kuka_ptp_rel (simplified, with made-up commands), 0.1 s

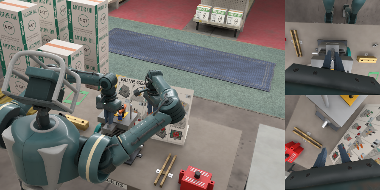R joints 124 37 -123 83 -62 83 75, 520 -239 221, 0 0 -100, 62 79 0, 38. L joints 105 -1 -81 90 106 -98 -98, 350 -91 244, 0 0 -100, 20 98 0, 10. Torso joints 284. Base. Camera -722 -667 1165, 79 31 -54, 39 -92 5

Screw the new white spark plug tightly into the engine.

R: PTP_REL {A1 -0.03, A2 -0.04, A3 0.01, A4 -0.08, A5 0.01, A6 0.02, A7 -0.03}
L: PTP_REL {A1 -0.87, A2 -0.13, A3 0.87, A4 -0.02, A5 -0.83, A6 -0.90, A7 -11.22}
L: GRIP(0.0)
